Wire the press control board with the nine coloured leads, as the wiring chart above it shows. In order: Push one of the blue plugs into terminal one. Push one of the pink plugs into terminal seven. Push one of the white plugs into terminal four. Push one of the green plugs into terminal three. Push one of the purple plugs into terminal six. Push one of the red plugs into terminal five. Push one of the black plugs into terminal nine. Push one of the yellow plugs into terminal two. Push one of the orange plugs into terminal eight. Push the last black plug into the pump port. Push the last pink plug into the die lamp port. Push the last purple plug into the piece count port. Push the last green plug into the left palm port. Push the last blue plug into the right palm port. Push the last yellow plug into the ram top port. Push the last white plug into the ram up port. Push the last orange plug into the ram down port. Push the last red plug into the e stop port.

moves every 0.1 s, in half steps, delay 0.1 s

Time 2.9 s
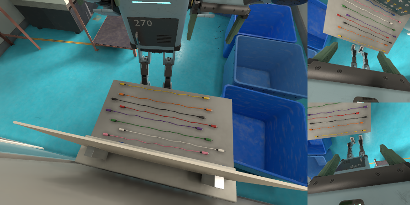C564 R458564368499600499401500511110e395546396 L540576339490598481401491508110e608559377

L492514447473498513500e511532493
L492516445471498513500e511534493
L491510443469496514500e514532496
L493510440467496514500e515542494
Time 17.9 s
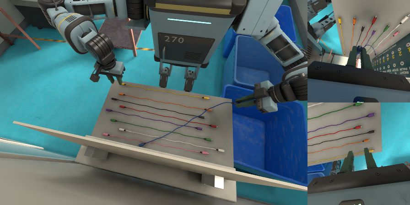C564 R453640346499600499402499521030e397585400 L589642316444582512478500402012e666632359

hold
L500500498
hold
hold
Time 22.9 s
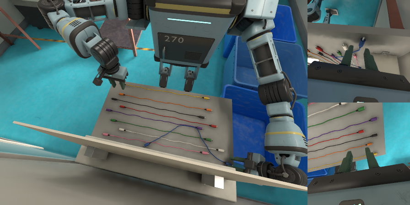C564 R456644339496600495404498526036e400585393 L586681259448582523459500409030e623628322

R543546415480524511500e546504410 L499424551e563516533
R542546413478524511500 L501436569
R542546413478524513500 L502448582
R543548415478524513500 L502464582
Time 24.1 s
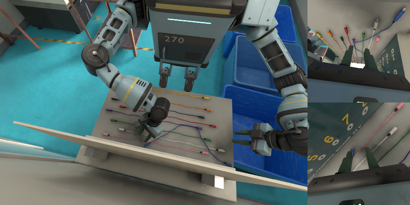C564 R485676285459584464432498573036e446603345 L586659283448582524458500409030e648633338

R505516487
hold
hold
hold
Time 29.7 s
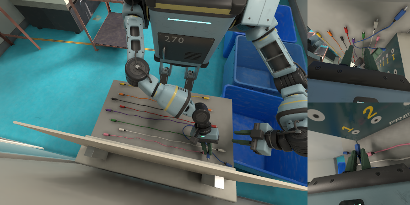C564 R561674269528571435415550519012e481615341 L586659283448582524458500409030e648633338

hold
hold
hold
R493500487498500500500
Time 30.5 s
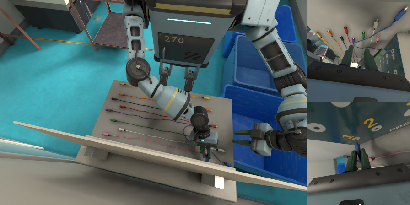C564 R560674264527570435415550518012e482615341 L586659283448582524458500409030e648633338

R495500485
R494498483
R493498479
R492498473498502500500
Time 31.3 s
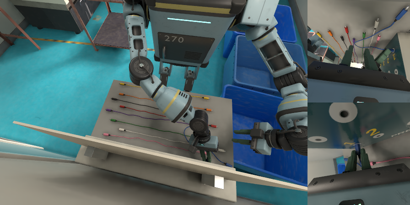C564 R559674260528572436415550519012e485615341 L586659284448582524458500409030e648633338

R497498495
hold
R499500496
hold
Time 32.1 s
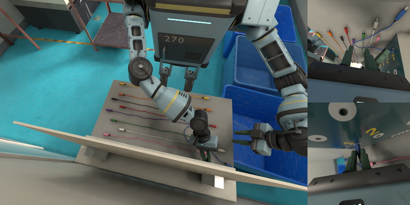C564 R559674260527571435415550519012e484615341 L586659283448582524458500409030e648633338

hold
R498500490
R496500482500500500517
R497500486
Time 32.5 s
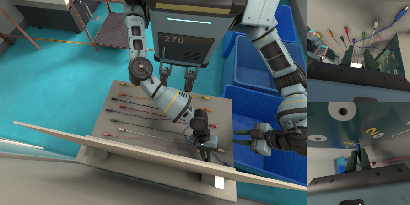C564 R559674260527571435415550519012e484615341 L586659284448582524458500409030e648633338

R500500500498500500522
R510494537502502498500
R510482563503504497500
R500474584508510492500
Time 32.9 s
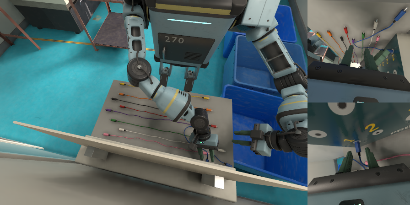C564 R560674264527571435416551520035e483614341 L586660283448582524458500409030e648633338

R478476589515520486500
R446486569520524481500e419492503
R416496545522524481500
R400502528524526480500
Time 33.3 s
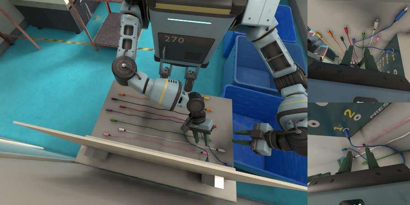C564 R552669280526575439426556537035e469612341 L586659283447582524458500409030e648633338

R396504521524526478500
R396504519522526479500
R396504519522526481500
R398504518522524481500
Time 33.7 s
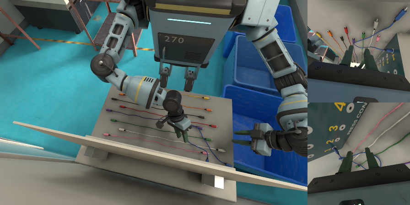C564 R530670285527581448444558560035e448614346 L586659283448582524458500409030e648633338

R398504518522524481500
R398504518522526481500
R400504518522526479500
R398504518522524479500
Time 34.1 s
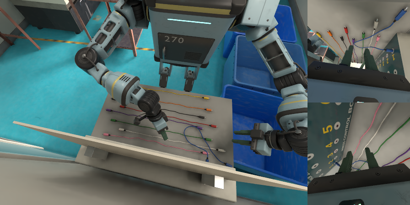C564 R507671288530585456466553578035e430614356 L586659283447582524458500409030e648633338

R400502518520524481500e440490554
R401502518520524481500e446488553
R399502516522526481500
R400504518522526481500
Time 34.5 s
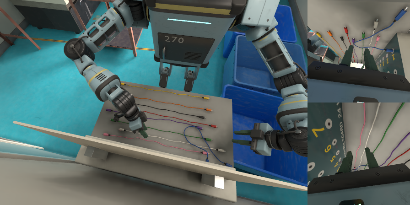C564 R485672292536586464488543590035e416613368 L586659283448582524458500409030e648633338

R399502516522526481500
R399502516522524479500
R400502518522524479500
R401502516520524481500
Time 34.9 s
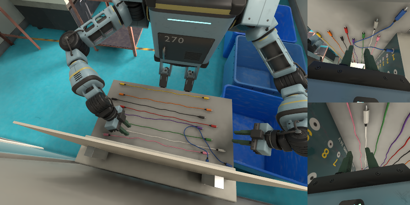C564 R463672296543586471512526596035e407613380 L586659283448582524458500409030e648633338

R403506513520524481500
R403516507522524481500
R407528498520524481500
R430534491513518487500
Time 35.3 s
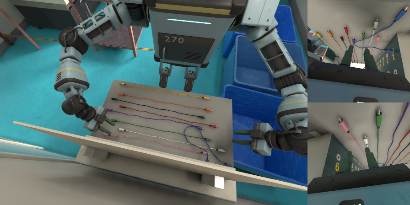C564 R441675298550583477532507594035e404613386 L586659283448582524458500409030e648633338

R453532490508510492500
R476520491
hold
hold
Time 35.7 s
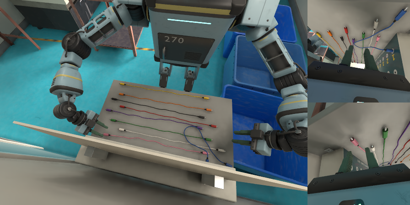C564 R432680296553582478538500592035e407617383 L586659283448582524458500409030e648633338

hold
R499512494500500502495
R495526489
R498536490
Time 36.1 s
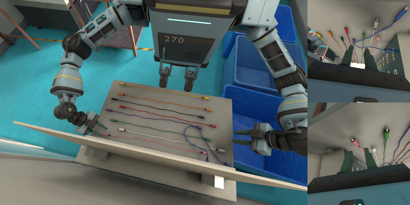C564 R432682295553582478538500592030e407617383 L586659283448582524458500409030e648633338

R497538497
R500532498
R500522500
R500510500
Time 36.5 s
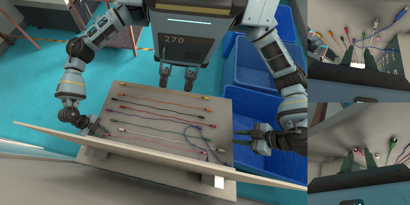C564 R432689294553582478538500592030e410621380 L586659283448582524458500409030e648633338

hold
hold
hold
R500504500500502500470
Re500494498
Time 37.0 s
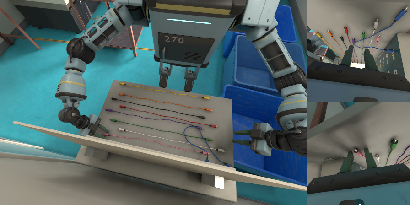C564 R432690294553582478538500592030e410621380 L586659283448582524458500409030e648633338

hold
hold
R500502500500498500500
R498490502500494500500
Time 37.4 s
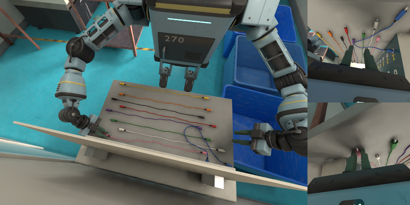C564 R432690294553582477539500592012e410620380 L586659283448582524458500409030e648633338

R497478505500490500500
R490474508500482500500
R485480514500472500500
R481486516500468500500
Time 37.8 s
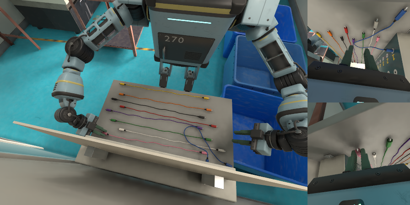C564 R430686296555582483529500596012e410619379 L586659283448582524458500409030e648633338

R477492517500468500500
R473500518500470500500
R473504518500474500500
R479516515500484500500
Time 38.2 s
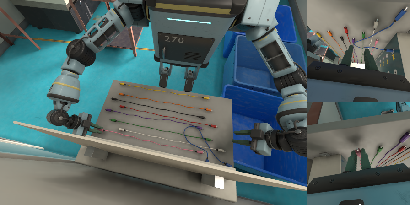C564 R425685299557582496506500600012e414618374 L586659283448582524458500409030e648633338

R486526511
R491524506
R496512501
hold
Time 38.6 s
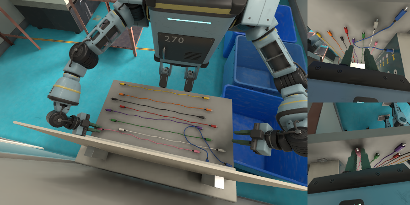C564 R422689301558582499501500600012e417620371 L586659283448582524458500409030e648633338

R500502500
hold
hold
R500500500500500500518
hold
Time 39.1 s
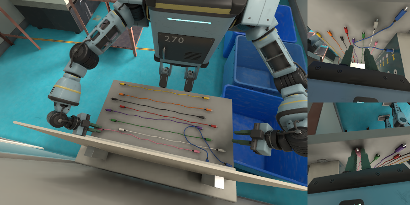C564 R422689301557582499501500600012e417621371 L586659283448582524458500409030e648633338

hold
hold
R500496500 L498500500500500498470
R500474500 L489506496494502491500
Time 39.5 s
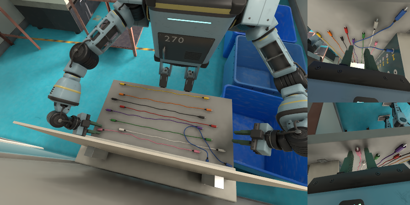C564 R422689301557582499501500600030e417621371 L586659283448582524458500409030e648633338

R500452500501498504500 L480512494488504484500
R497448503497494515500 L474516491485506479500
R495460505496490528500 L469520490482508473500
R497466507495488532500 L467520489479510470500
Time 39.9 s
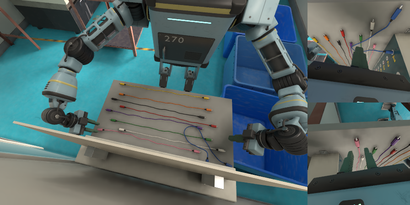C564 R421680302551586499498502600030e412616374 L582662282460590518455498411000e645632336

R497468507493488534500 L468520486479510470500
R496470511493490534500 L468518486479508470500
R499472513495490532500 L469518488479508470500
R499472513495488532500 L467518489479508470500
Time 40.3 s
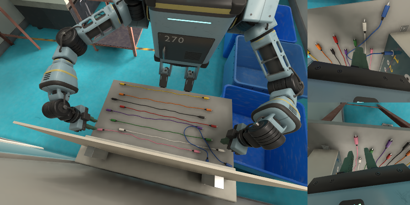C564 R421673303527596498489505599030e406609381 L574666279482598505448495415000e638631330

R501472514495488534500 L466518487479508472500
R502474518495488534500 L468516486479510472500
R502476520495490534500 L469516488479510470500
R504476520493490534500e490476512 L467516489479508470500e454484475
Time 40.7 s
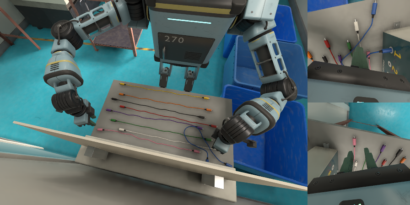C564 R421667307503600495479506598030e403603385 L567670276505599490441495419000e628631326

R505478521493488534500 L467518489479508470500e455474473
R505480523495488534500 L470518486479508470500e454474475
R506480525495488534500 L470520486479510472500e448474479
R508482525495488532500 L471522488479510472500e444472479
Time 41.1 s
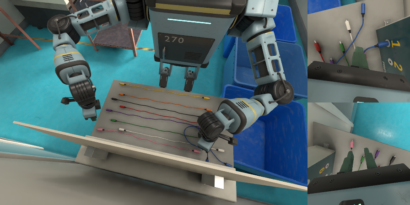C564 R422662312477597489469504595030e401599388 L560674274526593474435497424000e618626320

R508486525497490531500 L471520490479508472500e440470480
R510492528497492525500 L472526492485506479500e444478486
R514494528497496515500 L474524491491504488500e453484492
R510496518499498506500 L485514495e473490498
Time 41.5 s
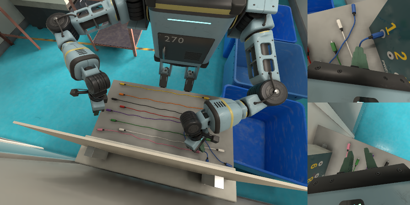C564 R424659317459590483462501592030e401598389 L554679271540583461431500428000e606621316

hold
L500500500
hold
hold
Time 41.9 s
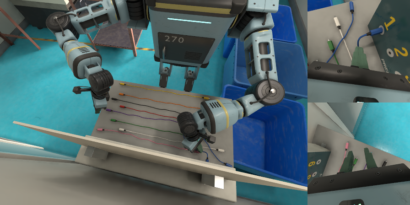C564 R425659319458589483461500592030e401598389 L553680271541582460431500428000e602620316

hold
L500500500500500500533
hold
hold
hold
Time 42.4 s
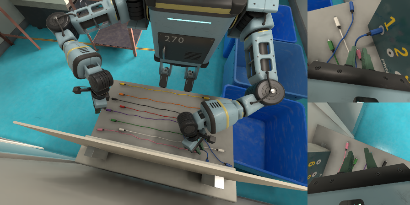C564 R425659319458589483462500592030e401598389 L553680271541582460431500428023e602620316

hold
hold
L488502501500498500500
L468506505500496500500
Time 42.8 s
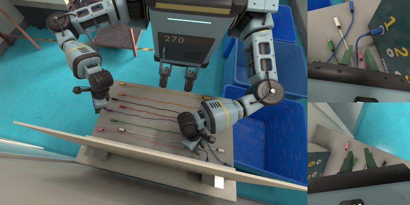C564 R425659319458589483461500592030e401598389 L553680271541582460431500428033e602620316

L455508508500494500500
L450508507500492500500
L450508507500492500500
L452510506500494500500
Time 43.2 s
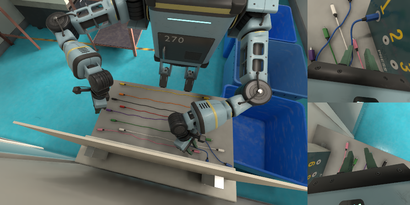C564 R425659319458589483462500592030e401598389 L543682272543582463435500424033e593621317

L461512507500496500500
L472516504
L484520501
L494522499500500500500
